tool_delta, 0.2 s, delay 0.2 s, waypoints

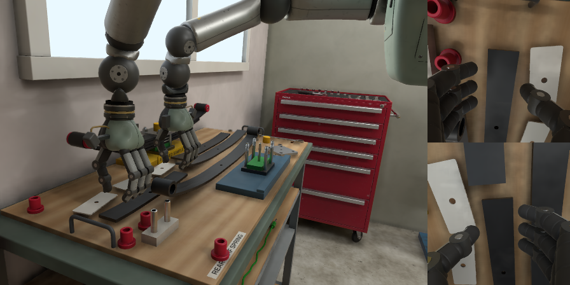R -92 272 820, 2 100 3, 91 0 -40, 45, tips 0 -32 145, 23 31 146, 0 31 147, -23 31 147. L -183 270 607, 0 100 -7, -91 3 40, 50, tips 0 35 145, 23 -33 146, 0 -33 146, -23 -33 146. Base. Camera 343, 1 26 97, 100 -5 0

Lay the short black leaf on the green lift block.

R500500501500501500470t500523495i500485498m500485498r500485498 L501500502500499500501t500500500i500500500m500500500r500500500 B500499500
